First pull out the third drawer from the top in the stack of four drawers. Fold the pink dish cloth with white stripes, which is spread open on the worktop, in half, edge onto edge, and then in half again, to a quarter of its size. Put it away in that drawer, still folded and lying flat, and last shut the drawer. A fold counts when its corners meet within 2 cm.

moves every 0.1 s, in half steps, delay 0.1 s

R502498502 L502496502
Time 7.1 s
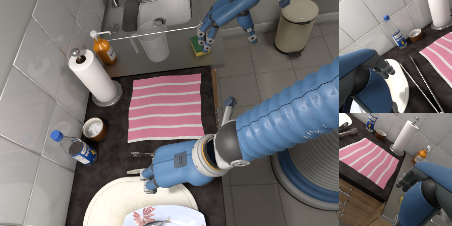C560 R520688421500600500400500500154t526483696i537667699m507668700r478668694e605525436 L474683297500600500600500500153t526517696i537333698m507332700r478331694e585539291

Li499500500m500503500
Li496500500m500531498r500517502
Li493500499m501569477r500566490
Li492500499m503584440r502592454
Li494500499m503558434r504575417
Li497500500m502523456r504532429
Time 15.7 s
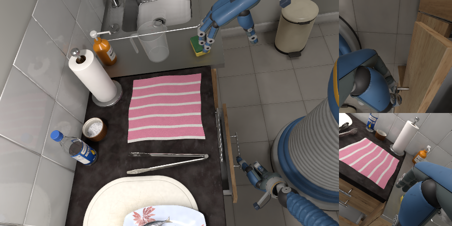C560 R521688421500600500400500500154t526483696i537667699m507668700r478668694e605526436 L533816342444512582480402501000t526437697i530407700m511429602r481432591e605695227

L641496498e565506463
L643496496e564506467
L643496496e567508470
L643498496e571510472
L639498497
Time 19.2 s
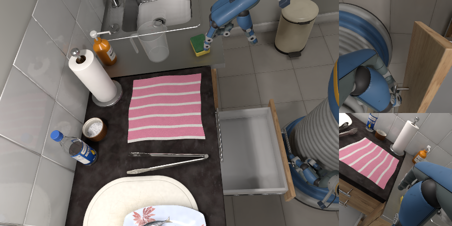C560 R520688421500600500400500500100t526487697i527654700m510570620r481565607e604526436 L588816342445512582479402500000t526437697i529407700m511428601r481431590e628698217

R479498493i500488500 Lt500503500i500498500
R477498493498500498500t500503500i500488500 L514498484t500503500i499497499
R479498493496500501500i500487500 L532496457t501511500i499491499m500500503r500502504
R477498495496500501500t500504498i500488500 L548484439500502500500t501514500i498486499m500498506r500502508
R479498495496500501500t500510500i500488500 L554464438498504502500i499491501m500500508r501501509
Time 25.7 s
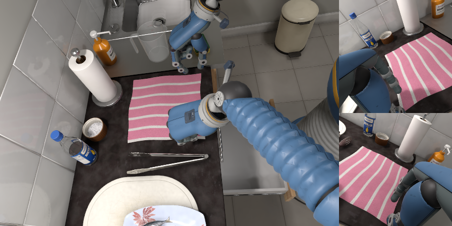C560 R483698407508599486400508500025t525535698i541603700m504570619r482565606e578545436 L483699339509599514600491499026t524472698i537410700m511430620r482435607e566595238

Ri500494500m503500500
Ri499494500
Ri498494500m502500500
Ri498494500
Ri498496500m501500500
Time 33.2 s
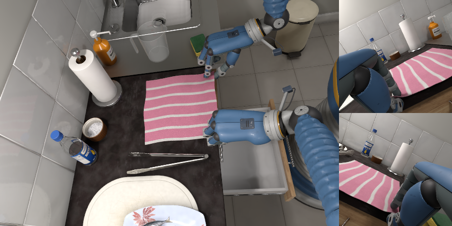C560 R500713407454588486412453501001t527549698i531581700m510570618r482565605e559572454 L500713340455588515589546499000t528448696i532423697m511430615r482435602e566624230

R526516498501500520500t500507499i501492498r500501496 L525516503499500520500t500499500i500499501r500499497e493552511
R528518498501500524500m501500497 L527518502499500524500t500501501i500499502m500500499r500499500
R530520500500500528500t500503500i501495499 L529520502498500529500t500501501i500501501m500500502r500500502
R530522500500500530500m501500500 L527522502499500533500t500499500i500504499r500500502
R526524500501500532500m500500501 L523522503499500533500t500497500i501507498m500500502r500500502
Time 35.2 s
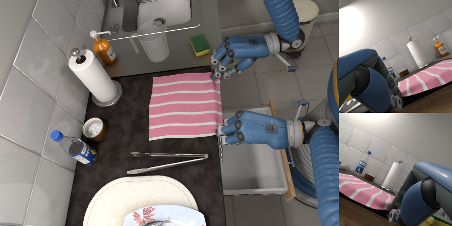C560 R507715406427567486432427501000t526553698i531578699m511570614r482565601e547600445 L506714340428568515568573500000t527444697i531419700m511430613r482434600e564641236

Lt501492498i502512496m500500498r500500499
Lt501491498
L500502500500500500500t501489497i502513495r500500498
Lt501488497i502513495m500499499
Lt501487497i502514495
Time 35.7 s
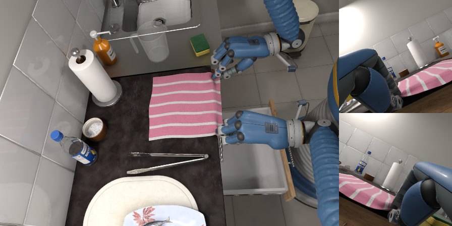C560 R507715406427567486432427501000t526553698i531578699m511570614r482565601e547600445 L506714340428568515568573500000t527444697i531420700m511430611r482434598e564641236

Lt501487496i503516494m500500499r500499499
Lt501486496i503517494m500500499
Lt501485495i503517493m500500498r500500499
Lt501484495i503518493r500500499
Lt501483495i503519493
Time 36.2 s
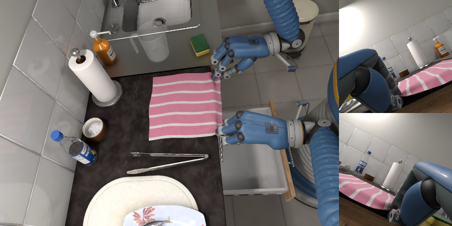C560 R507715406427567486432427501000t526553698i531578699m511570614r482565601e547600445 L506715340428567515568573500000t527443697i531419700m511429609r482434597e564641236

Li504520492m500500499r500500499
Rt501507499i501496499 Lt502482494i504521492r500500499
Rt501508498i501495499m500500499r500500499 Lt502481494m500500498r500499498
Ri501495498 Lt501480494i502522491
Rt501509497i501493497m500500498r500500498 Lt501479493i502522491
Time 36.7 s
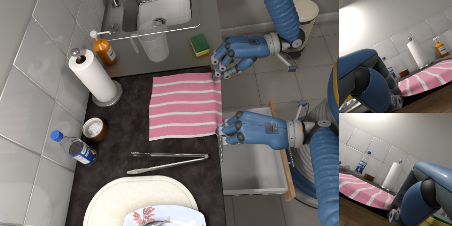C560 R507715406428567486432427501000t526554698i532578699m511570613r482565601e547600445 L506715340428567515568573500000t527444698i533421699m511429607r482433595e564641236

Rt501509497i501491497 Lt502478493i504523491r500500499
Rt501510498 Lt502477492i504524490m500499499
Rt502511497i502490496m500500499r500501499 Lt503476492r500500499
Rt502512497i502490496 Li504525489m500500498
Rt502513497i502488496m500500498r500500499 Lt501475491i501526488r500499499
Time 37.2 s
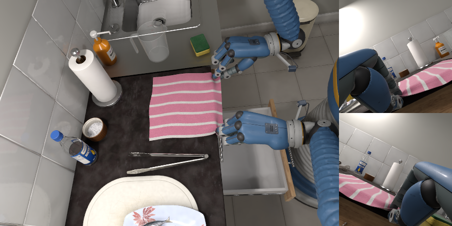C560 R507715406427567486432427501000t526554697i532578699m511570611r482566599e547600445 L506715340428567515568573500000t528444698i535421699m511429605r482433593e564641236

Rt502513496i502487495r500500499 Lt502474491i502527488r500499499
Rt502514496i502486495 Lt503474490i504528487m500499499
Rt502515496m500500499r500500499 Lt503473490i505529487m500499499r500500499
Ri503485494r500500498 L500502500t504472490i506530487m500499499
Rt502517495i503485494m500500498 Lt504471490i506531486m500500499r500500498
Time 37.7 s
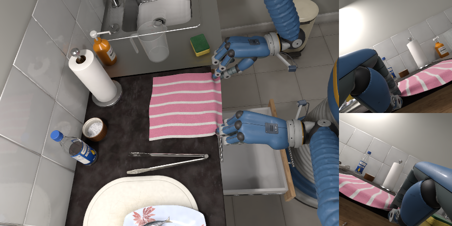C560 R507715406428567486432427501000t526554698i532577699m511570609r482566597e547600445 L506715341428567515568573500000t526443697i531420699m511428603r482432592e564641236

Rt502518495i503484494r500501499 Lt504470489m500500499
Rt502518494i502483493r500501499 Lm500500499
Rt502519494i502482493m500501499 Lm500500499
Rt502520493i503482492r500500499 Lr500499500
Rt503521493i504481492m500500499r500500499
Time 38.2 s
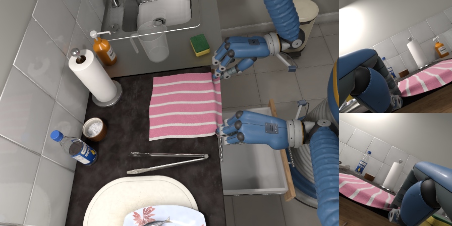C560 R507715406428568486432427501000t526555698i532577699m511571607r482567595e547600445 L506715341428567515568573500000t526444697i531421699m511428602r482432590e564641236

Rt503522493i504480491m500500499
Rt502522493i500480491m500500498r500501499
Rt502522493r500501499
Rt503522493i497480491r500500499
Rt505523493i501477490m500500499r500500499
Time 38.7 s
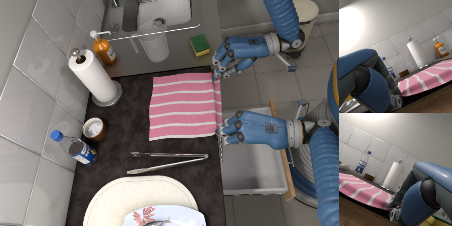C560 R507715406428568486432427501000t523557697i534577699m511571605r482568594e547600445 L506715341428567515568573500000t526444697i531421699m511428602r482431590e564641236

Rt506523492i503476489r500500499
Rt507525492m500500499r500501499
Rt507526491i504475488m500501499r500501499
Rt507526491i504474488m500501498r500500499
R502496502t507527491r500500499 L500500500
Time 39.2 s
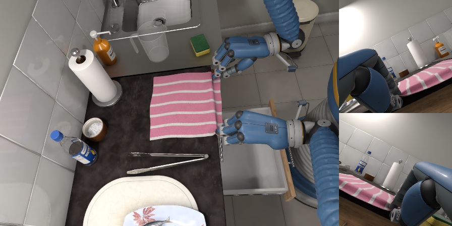C560 R507715406428568486432427501000t522557696i533577698m511572604r482569592e547600445 L506715341428567515568573500000t526444697i531421699m511428602r482431590e564641236

R504484501i505472487r500500499 L502488500
R502470502t508528490m500500499r500500499 L502474500e505488489
R500458502 L498458500
R496452501r500501499 L496450501
R492454501 L492452501
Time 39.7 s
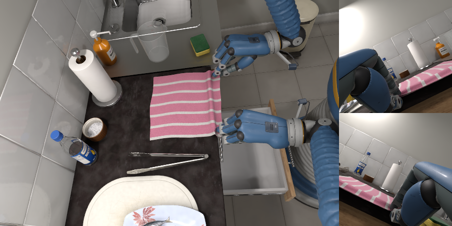C560 R506710406428567486432427501000t522557696i532577698m511572602r482568591e549593446 L506710340428568515569573500000t526444697i531421699m511428602r482431590e564638234

R490460501 L490458501
R492472503 L492472503
hold
hold
hold
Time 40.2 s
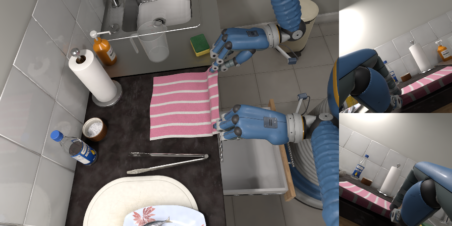C560 R505704406428568486431427501000t522557696i532577698m511572602r482569590e551587447 L504704340428568515569573499000t526444697i531421699m511428602r482431590e564634233

hold
hold
hold
R502468498502496502500 L492466499496508503500
R499436494505494503500 L479436495494518503500e533438451
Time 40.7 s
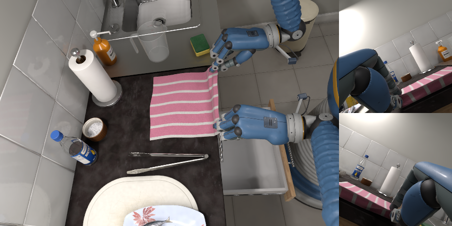C560 R505704406428568486432427501000t522557696i532577698m511572602r482569590e551586447 L504704340428568515569573499000t526444697i531421699m511428602r482431590e565633233

R498408486506494501500 L458406488494526503500
R499400478506498497500 L443398480494532499500
R498398468505504495500 L424396476495536495500
R497402462505508491500 L412398474495538493500e588400425
R494400454505514489500 L401396473495538491500e577414445
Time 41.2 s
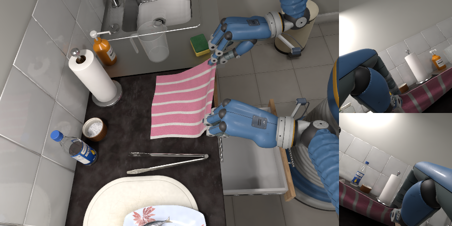C560 R504685402429569488431428496000t522557696i532577698m511572602r482569590e564561446 L492685338433569526567572481000t526444697i531421699m511428602r482431590e580610217

R492396447502518488500 L393388475495536491500e556424468
R495394438502522488500 L388386479493536491500e531440490
R497400434503524490500 L389390485493536493500e505460507
R498412430503524492500 L394402493493538495500
R500424427501526494500 L399418500496536499500
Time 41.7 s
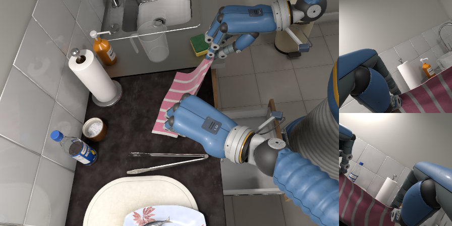C560 R502663389435576502424435507000t522557696i532577698m511572602r482569590e583540439 L468664335449577540563564457000t525444697i531421699m511428602r482431590e586596214

R500436425499526494500 L404432505496534501500
R497444424499526496500 L409444511498532502500
R495450422499528496500 L413446516498530502500
R493452420499528496500 L420448521498530502500
R489452419499528496500 L425448527498528502500
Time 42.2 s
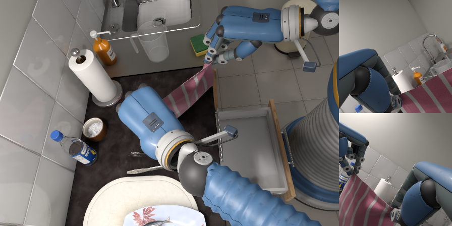C560 R501650372441579516425439524000t522557696i532577698m511572602r482569590e590537421 L447651337465580549549560437000t525444697i531421699m511428602r482431590e572607225

R482452418497528496500 L431450530499526504500
R478454418498526498500 L440452531499524504500
R477456420498524498500e466556430 L448456530499520504500
R476460427498522498500e453566442 L456458528499518504500
R477466441498520498500e457564450 L465464527497514505500
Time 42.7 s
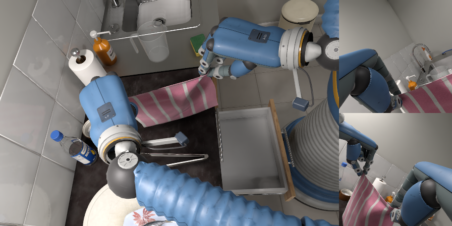C560 R496640354449581528430442541000t522557696i532577699m511572602r482569590e587545405 L433641343476581554534559427000t525444697i531421699m511428602r482431590e556610249

R480474456496514501500 L477470523497508505500
R488482475 L490478516496502503500
R499488492499500504500 L499486506
hold
hold
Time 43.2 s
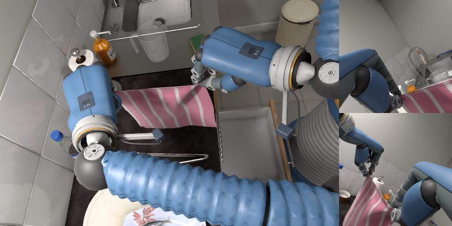C560 R493636346453582532433443548000t522557696i532577699m511572602r482569590e585550399 L428636346478581554528558424000t525444697i531421699m511428602r482431590e552609260

hold
hold
hold
hold
R503512522 L505512522500502500500
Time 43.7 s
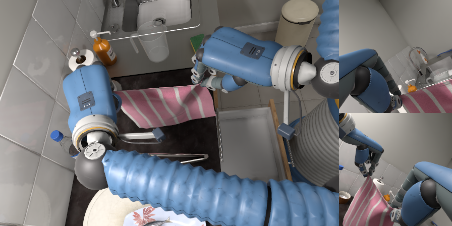C560 R493637346452582532433443548000t522557696i532577699m511572602r482569590e585549399 L428637346478581554529558424000t525444697i531421699m511428602r482431590e552609259

R504530542500498500500 L506528540
R502546558 L504546558498504500500
R501552564 L503550564
R504556568 L503554566498502502500
R506560570 L506560568498502502500
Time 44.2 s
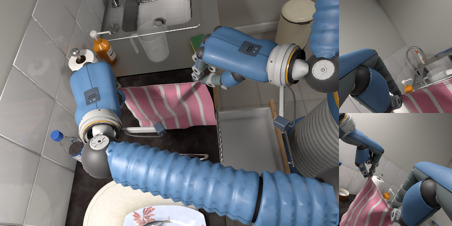C560 R492645355452582531433442547000t522557696i532577699m511572602r482569590e582549405 L428645355479582554527558423000t525444697i531421699m511428602r482431590e549613265

R504562572 L506562570
R505564576502500498500 L506562574
R505566576 L507564576498500502500
R505568576 L506564574
R505566576 L506564574
